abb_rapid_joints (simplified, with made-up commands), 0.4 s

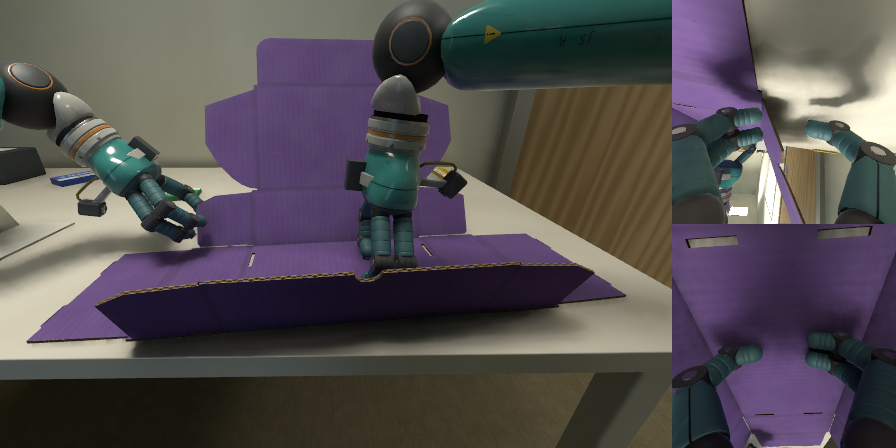R joints 89 43 -68 97 -102 82 66, 487 -43 3, -1 11 -99, -99 -11 0, 42, tips 0 -30 129, 12 29 129, -12 29 131. L joints 63 60 -38 81 -74 66 34, 573 193 27, 10 -68 -73, 97 23 -8, 42, tips 0 30 130, 12 -29 130, -12 -29 131. Torso joints 413. Base. Head 0 24. Camera 192 0 197, 91 0 -41, 0 -100 0
T_ROB_R: MoveAbsJ [89.3,42.6,-68.1,96.6,-101.8,82.3,65.8], v10, fine, tool0;
T_ROB_R: g_MoveTo 42.5;
T_ROB_R: Set_thumb [0.0,-30.1,129.3];
T_ROB_R: Set_index [11.5,29.5,129.4];
T_ROB_R: Set_middle [-11.5,29.4,130.5];
T_ROB_L: MoveAbsJ [62.7,60.2,-37.6,81.4,-73.8,66.1,34.2], v10, fine, tool0;
T_ROB_L: g_MoveTo 42.1;
T_ROB_L: Set_thumb [0.0,30.3,129.7];
T_ROB_L: Set_index [11.5,-28.9,130.4];
T_ROB_L: Set_middle [-11.5,-29.0,130.6];
Set_torso [413.3];
Set_base [0.0,0.0,0.0];
Set_head [0.0,24.1];

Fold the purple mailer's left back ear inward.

T_ROB_R: MoveAbsJ [88.4,42.2,-68.6,95.6,-102.8,81.2,65.1], v20, fine, tool0;
T_ROB_R: g_MoveTo 42.9;
T_ROB_R: Set_thumb [0.0,-30.1,130.1];
T_ROB_R: Set_index [11.5,29.6,131.1];
T_ROB_R: Set_middle [-11.5,29.0,130.7];
T_ROB_L: MoveAbsJ [66.4,58.6,-43.0,84.1,-82.1,67.2,33.4], v80, fine, tool0;
T_ROB_L: g_MoveTo 42.5;
T_ROB_L: Set_thumb [0.0,30.9,129.4];
T_ROB_L: Set_index [11.5,-28.2,130.6];
T_ROB_L: Set_middle [-11.5,-29.1,130.5];
Set_base [0.0,-0.1,0.0];
